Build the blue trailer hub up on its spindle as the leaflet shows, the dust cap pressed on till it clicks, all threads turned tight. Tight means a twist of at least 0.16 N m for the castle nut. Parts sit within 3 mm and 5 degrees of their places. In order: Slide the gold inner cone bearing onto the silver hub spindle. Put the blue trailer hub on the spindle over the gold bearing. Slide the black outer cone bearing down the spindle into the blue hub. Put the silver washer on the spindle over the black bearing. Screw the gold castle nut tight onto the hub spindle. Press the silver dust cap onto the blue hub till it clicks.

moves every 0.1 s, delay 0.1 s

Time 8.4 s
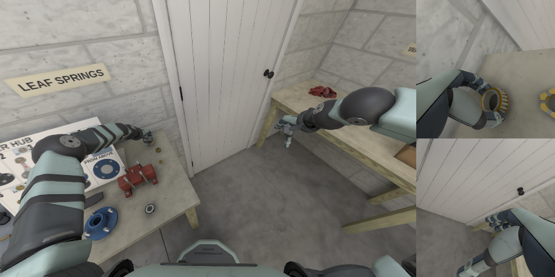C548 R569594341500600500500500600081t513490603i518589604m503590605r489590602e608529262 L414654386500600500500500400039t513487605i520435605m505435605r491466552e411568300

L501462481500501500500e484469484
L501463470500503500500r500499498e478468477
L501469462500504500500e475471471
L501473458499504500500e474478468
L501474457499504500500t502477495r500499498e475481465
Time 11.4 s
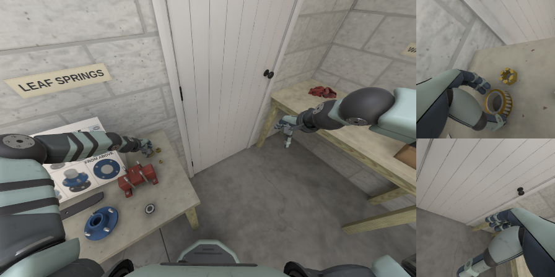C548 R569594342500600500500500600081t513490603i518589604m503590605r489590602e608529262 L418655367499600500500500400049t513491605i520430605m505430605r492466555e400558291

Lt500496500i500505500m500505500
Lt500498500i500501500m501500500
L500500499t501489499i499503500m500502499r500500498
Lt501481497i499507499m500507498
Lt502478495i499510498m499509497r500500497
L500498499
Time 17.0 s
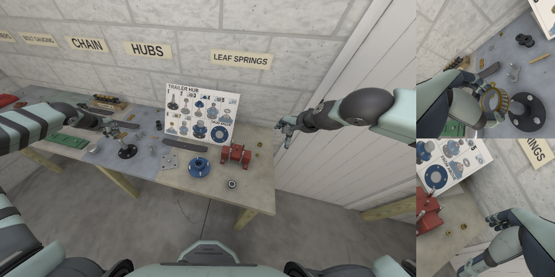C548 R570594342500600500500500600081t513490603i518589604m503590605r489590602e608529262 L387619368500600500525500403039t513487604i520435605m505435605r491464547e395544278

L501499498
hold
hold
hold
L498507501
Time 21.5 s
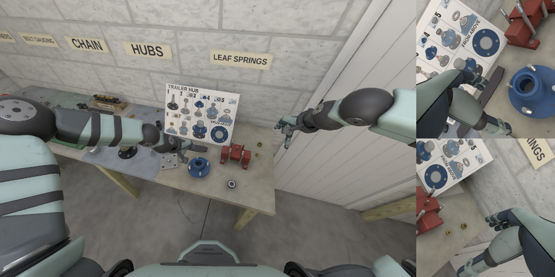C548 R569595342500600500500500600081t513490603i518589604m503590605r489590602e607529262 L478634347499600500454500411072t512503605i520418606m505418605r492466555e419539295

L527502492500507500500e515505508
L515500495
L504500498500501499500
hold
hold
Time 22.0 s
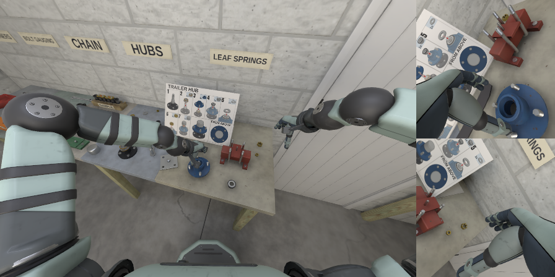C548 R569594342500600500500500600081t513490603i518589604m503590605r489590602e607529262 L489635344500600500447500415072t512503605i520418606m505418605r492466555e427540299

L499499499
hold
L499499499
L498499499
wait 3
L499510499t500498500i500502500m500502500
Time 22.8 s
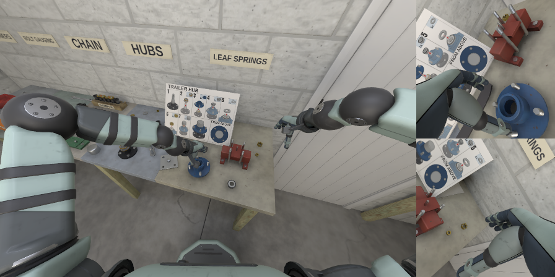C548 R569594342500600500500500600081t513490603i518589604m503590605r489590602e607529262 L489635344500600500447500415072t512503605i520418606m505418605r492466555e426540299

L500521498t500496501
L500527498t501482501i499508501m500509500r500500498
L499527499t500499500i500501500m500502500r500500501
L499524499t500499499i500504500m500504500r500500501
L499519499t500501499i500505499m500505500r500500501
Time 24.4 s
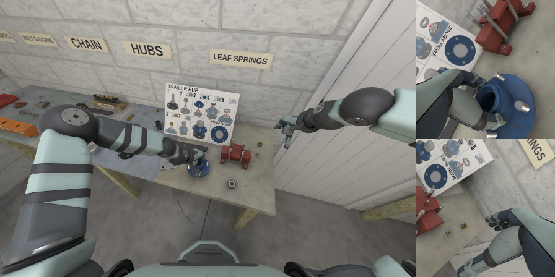C548 R569594341500600500500500600081t513490603i518589604m503590605r489590602e607529261 L488647343500600499447499415050t513492605i520429605m506429605r492466552e428548303

L468459508501497500500r500500498e471482480
L456473512501495500500e466493481
L450483514500495500500e468498482
L449484516500495499500r500499498e471499482
L450485514500496499500e474501482
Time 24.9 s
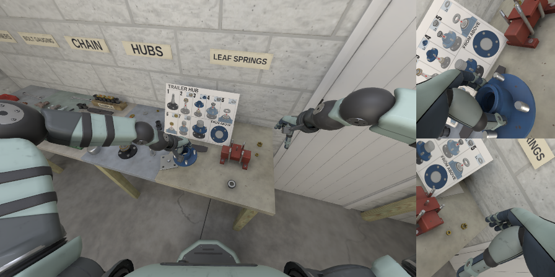C548 R569594341500600500500500600081t513490603i518589604m503590605r489590602e607529262 L470631349499600500452500412050t513492605i520430605m505430605r492466549e413540292

L450485513500496500500
L451484513501496500500
L451484514501496500500r500499499
L450485514500495500500
L450485514500495501500
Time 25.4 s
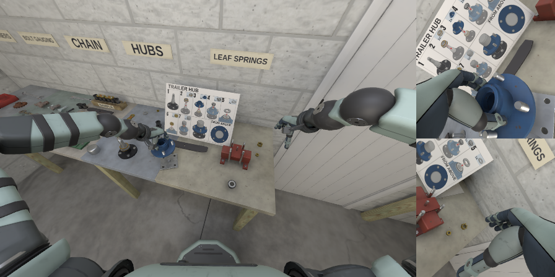C548 R569594341500600500500500600081t513490603i518589604m503590605r489590602e608529262 L443625357500600500459500409050t513492605i520430605m505430605r492465548e400540282

L451484514500495501500
L451484514500496500500
L451484514501496500500
L452485514501495500500
L451484514500495500500
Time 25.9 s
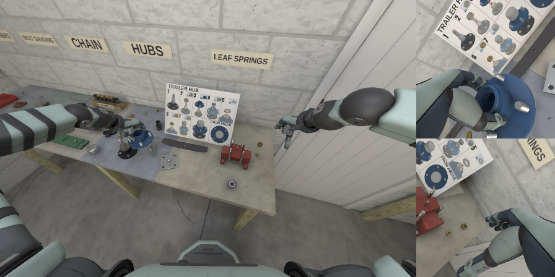C548 R570594341500600500500500600081t513490603i518589604m503590605r489590602e608529261 L416619366500600500466500406050t513492605i520430605m505430605r492464547e396542278

L452484513500496500500
L454485513501496501500
L457486512501496501500
L466487509500496501500
L478488505
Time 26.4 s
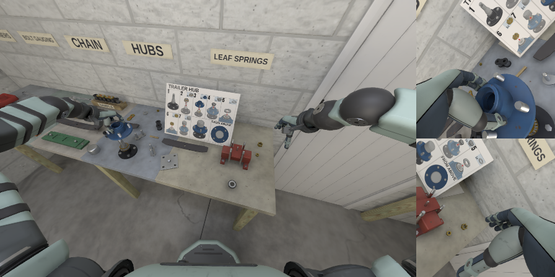C548 R570594341500600500500500600081t513490603i518589604m503590605r489590602e608529261 L390613374500600500474500403050t513492605i520430605m504430605r492464547e397546282

L490491501501499500500
hold
hold
hold
hold
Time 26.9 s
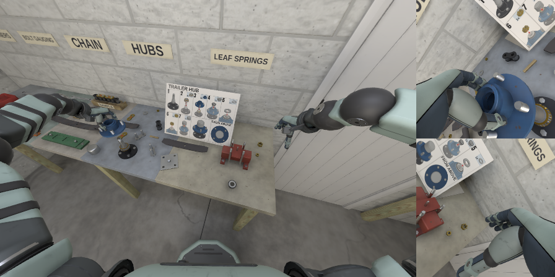C548 R570594341500600500500500600081t513490603i518589604m503590605r489590602e608529261 L383612375500600500476500403050t513492605i520430605m504430605r492464547e398549284

hold
L503495498
L504494497
hold
hold
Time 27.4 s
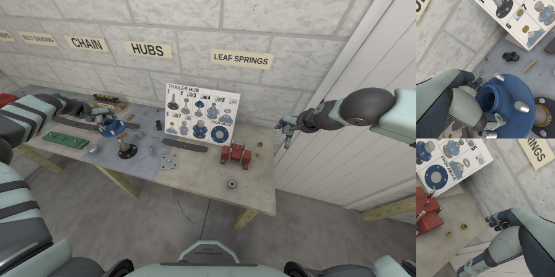C548 R570594341500600500500500600081t513490603i518589604m503590605r489590602e608529261 L384612375500600500476500403050t513492605i520430605m504430605r492464547e398548284

hold
L505502491
L509510484
L509522482
L507530487e490515497
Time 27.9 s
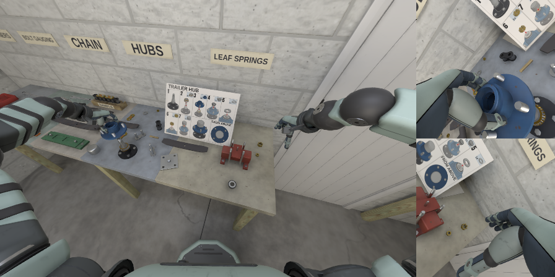C548 R570594341500600500500500600081t513490603i518589604m503590605r489590602e608529261 L385615372500600500476500403050t513492605i520430605m504430605r492464547e395547280

L504535492
L502532497
L502524499
L502518498t502467493i499518498m501517496
L502513498t500488499i499506500m500506499
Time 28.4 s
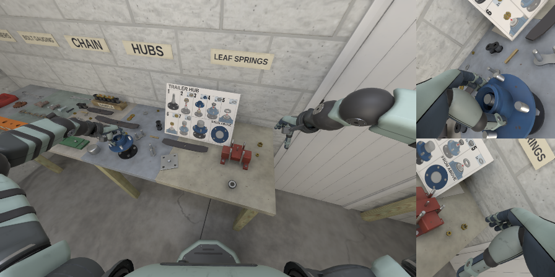C548 R570595341500600500500500600081t513490603i518589604m503590605r489590602e608529261 L387634369500600500476500403050t513492605i520430605m504430605r492464547e392556281

L501510497500500501500t500501500i500499500m499500500
L501503498m499499500
L501501497i500499500
Lt500499500i500499500m500499500
Lt500502500i500497500m500498500
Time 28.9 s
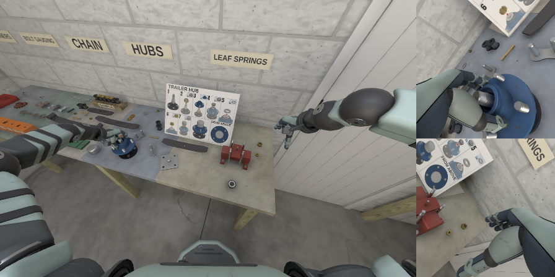C548 R569595342500600500500500600081t513490603i518589604m503590605r489590602e608530262 L387639370500600501476501403054t512495605i520428605m504428606r492464547e392559283

Lt501506499i500494500m501493500r500501502
Lt500509499i500491500m501490500r500501504
Lt500506500m501493500r500501504
Lt500502500i500497499m500497499r500501505
Lt500498501i500501500m500501500r500501505
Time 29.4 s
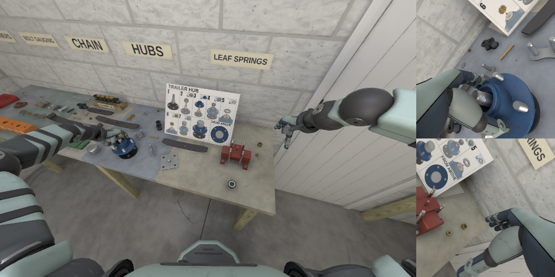C548 R570595342500600500500500600081t513490603i518589604m503590605r489590602e608529262 L387639370500600500476500403071t513502604i520419606m505419606r492465550e392559283

L500499499t500498500i500502500m500502500
Li500502500m500503500
Lt500499500m500502500r500500501
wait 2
Rm500499500
Ri498500500m500487500r500493501
Ri497500500m500460488r500468497
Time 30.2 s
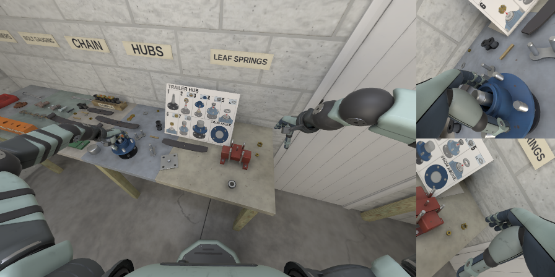C548 R570595342500600500500500600081t513490603i518589604m503589605r489590602e608529262 L387639370500600500476500403066t513500604i520421605m505421605r492466555e392559283

Ri496500500m501453471r501447476
Ri497500500m502463460r502453458
Ri498500500m502483468r502475461
Rr501494477
hold
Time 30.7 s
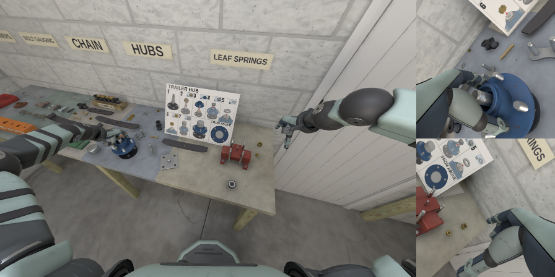C548 R570595342500600500500500600061t513490603i513589604m505538568r491534566e608529262 L387639370500600500476500403066t513500605i520421605m505421605r492466555e392559283

Rm500500498r500500495
R501504502t500503501i500497501r500501496 L500494499
R503511509t500506501i500493501 L501485499
R504519517t500510501i500490501 L502473498
R506528524500501500500t500511500i500490500 L504462496
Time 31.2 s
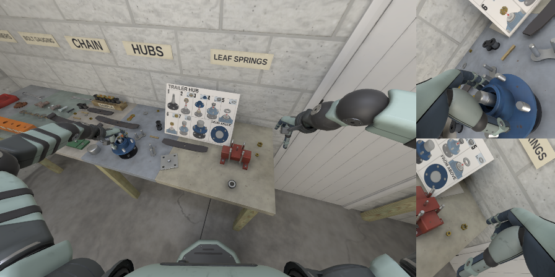C548 R570597344500600500500500600057t513492604i513586605m505537562r492534556e607530264 L386637370500600500476500403066t513500605i520421605m505421605r492466555e392558283

R507534529t500511500i500490500 L511462489
R507537532t500511500i500490500 L522469478500499499500
R507537532t500506500i500494500 L530481468
R507537531501501500500t500505500i500494500 L534490464500499500500
R507537532t500503500i500496500 L536495462e488496473
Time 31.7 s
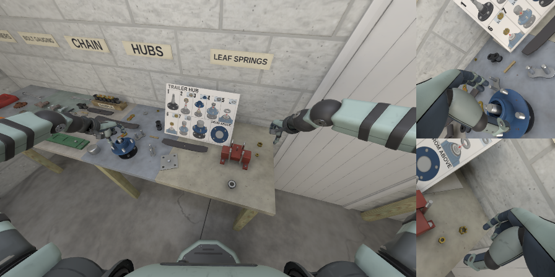C548 R573615360500600500501500600033t513508604i513570605m505537562r492534556e602537279 L394621361500600500477500403066t513500605i520421605m505421605r492466555e388546271

R506536533t500503500 L536498463499499500500
R506536533500501500500t500504500 L536498463499498500500
R506535531t500510499i500489499m500500499r500500499 L536497463
R505529525t499500500i500499500m500499500r500499500 L535497464500499500500
R504520517t500504500i500496500 L532497466500499500500
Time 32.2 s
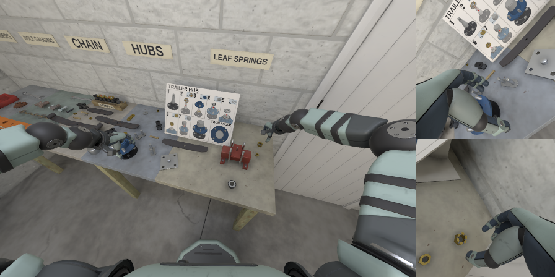C548 R576635378500600499503501600025t513513604i513564605m505537562r492534556e593551295 L413619342500600500480500402066t513500605i520421605m505421605r492466555e383545257

R502511509t500497500i500505500m500500501 L527497470500499500500
L520498477
R500499500t500498500 L511499487
L504499494
hold
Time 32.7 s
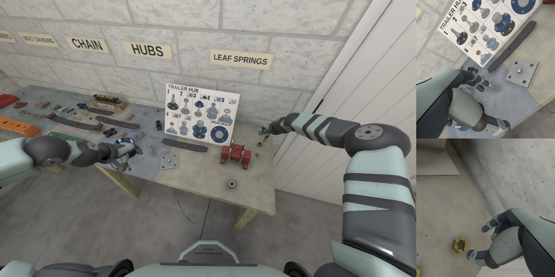C548 R577641384500600500503500600025t513514604i513565605m505537563r492533556e590557299 L426618329500600501482501402066t513500605i520421605m505421605r492466555e382543253

hold
hold
R501499498
hold
R502498497
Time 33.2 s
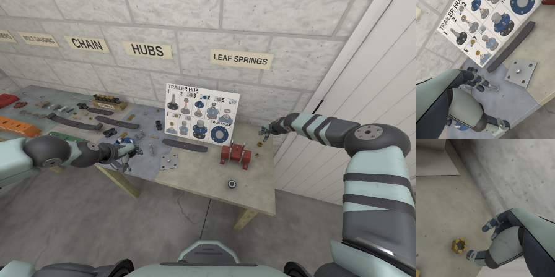C548 R577641384500600500503500600025t512513604i513566605m505537563r492533556e590557299 L426618329500600500482500402066t513500605i520421605m505421605r492466555e382543253

hold
hold
hold
R500509499t500502500i499498500
R499519500t500505500i500497500m500500499r500501499
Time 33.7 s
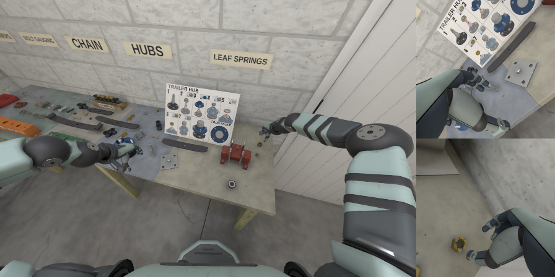C548 R577641383500600500503500600025t512513604i513566605m505537563r492533556e590556299 L426618329500600500482500402066t513500605i520421605m505421605r492466555e382543253

R499526500500501500500t500502500i500499500r500501500
R499527500t500502500i500498500
R500525500t500506499i500493499m500500499r500500499
R500519499t500502500i500498500m500500501r500499500
R501510498t500504500i500497500m500500501
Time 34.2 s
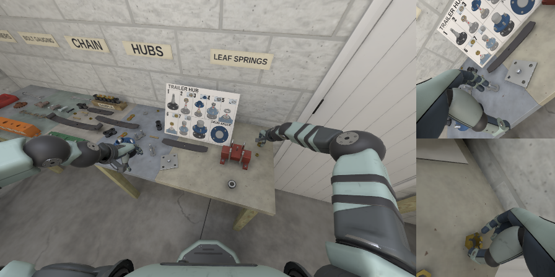C548 R577654384500600500504500600017t513519604i513560605m505537562r492534555e588565302 L426618329500600500482500402066t513500605i520421605m505421605r492466555e382543252

Rt500503501i500498501m500500501r500500501
hold
R500499499t500504500i500496500
Rt500502500i500498500
Rt500507498i500493498m500500499r500500499
Rt501512497i501488497m500500497r500500497
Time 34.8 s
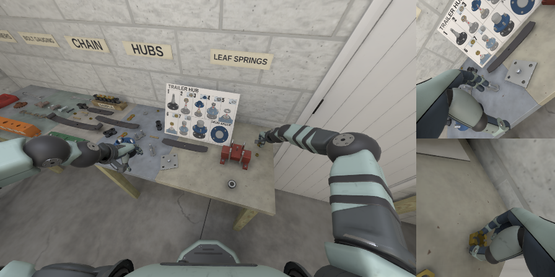C548 R577656384500600500504500600014t513521605i513559606m505536563r492534556e587567302 L426618329500600500482500402066t513500605i520421605m505421605r492466555e382543253

Rt501514496i502486496
R500499499m500500497
Rt501515496i502486496m500500497r500500498
Rt501514496r500500498
R500499499m500500497r500500498
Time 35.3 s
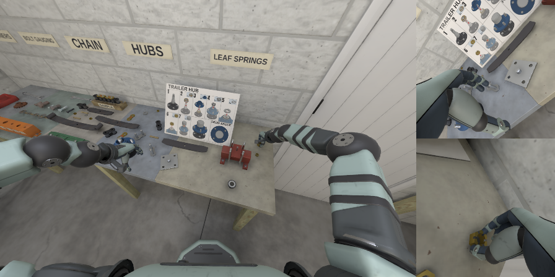C548 R577656384500600500504500600011t513523604i513557605m505537558r492534552e587567302 L426618329500600500482500402066t513500605i520421605m505421605r492466555e382543252

hold
Rm500500497r500500498
R500494499e502501499 L507501498500501500500t500497500i500504500m500503500
R500484499 L517503497500504500500t500495500i500506500m500505500
R503473496m500501498r500501498 L530505496500508500500i500506500
R507462491 L542508496500511500500t500495500i500505500m500505500e516489529
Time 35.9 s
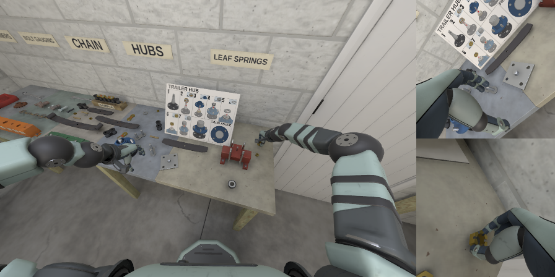C548 R577653384500600500504500600011t513523604i512557605m505537554r492534550e589565301 L429619328500600500479500402061t513498605i520424605m505424605r492466555e384542255

R515461481500499500500 L550509495500513500500t500499500i500501500m500501500
R522469470500497500500 L553510495500514500500t500488500i499506500m500506499r500500499
R528476463500495500500r500501499 L555510495501514500500t500499500i500501500m500501500r500500501
R530481461500495500500 L554510495501514500500t500495500i500503500m500503500r500500501
R530482459500495500500 L554510494500515500500t500503500i500499500m500499500r500500501
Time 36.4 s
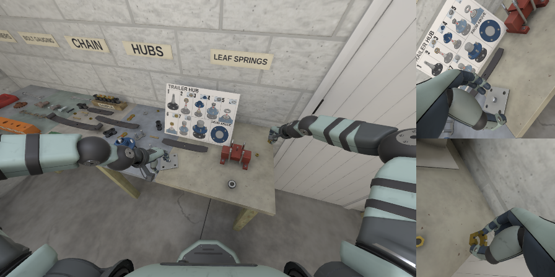C548 R586636372500600500500500600012t513523604i512557605m505538553r492535548e601551289 L455625327499600500457500410046t513489605i520431605m505430605r492466555e396535273

R529483459499496500500 L553510495500515499500i500499500
R528483460499496500500e529501456 L552511496500514499500e537506533
R528483460500496500500 L552511496500514500500e539508531
R529482460500496500500 L553510496500514500500
R530482459499496500500 L554510495501514499500
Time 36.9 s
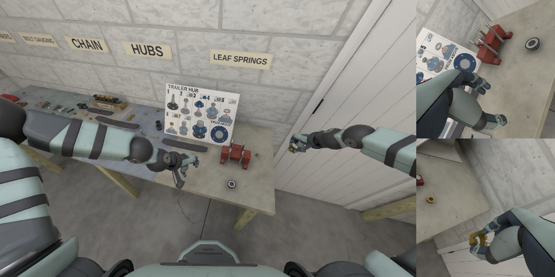C548 R602627351500600501492499600012t513523604i512557605m505538553r492536547e618550264 L485631324499600500434499425050t513492605i520430605m505429605r492466556e417535292

R529482460499496500500e520538455 L553511495501515499500
R526483464500496500500e516561465 L552511496500515500500
R521486469499496500500e508557479 L551510496500514500500
R516491476e501535490 L549510496500513500500
R510493484499499499500e500515495 L541508497500511499500
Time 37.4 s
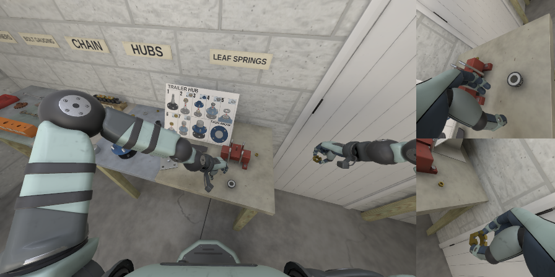C548 R615619332499600501484499599012t513523604i512557605m505538553r492536547e627574243 L514637323499600500416499446050t513492605i520430605m505429605r492466556e440541303

R504495492 L530506497500508499500
L516503498501505499500
R499498498 L505500498
L500499499
L499499499500500500500
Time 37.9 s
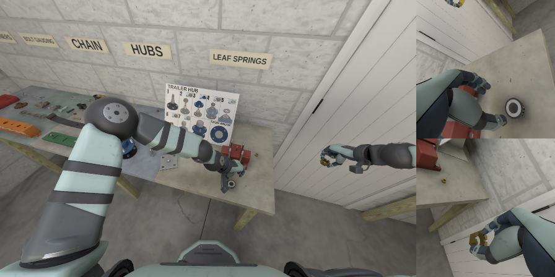C548 R618618328500600500482500598012t513523604i512557605m505538553r492536547e627579241 L529640321500600500409500458050t513492605i520430605m505429605r492466556e452545305

hold
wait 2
Rt500514496
R498499498 L497500500
R497499498 L496500500
hold
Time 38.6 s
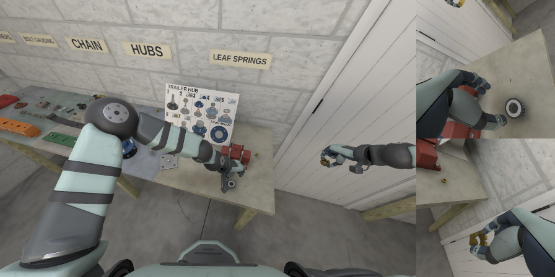C548 R618618328500600500483500598012t512523604i512557605m505538553r492536547e627579241 L528640322500600500409500458050t513492605i520430605m505429605r492466556e452545305

hold
hold
L500509498i500501500
L500520497t500495500i500503500m500502500r500500499
L499527497t500499500i500501500m500501500
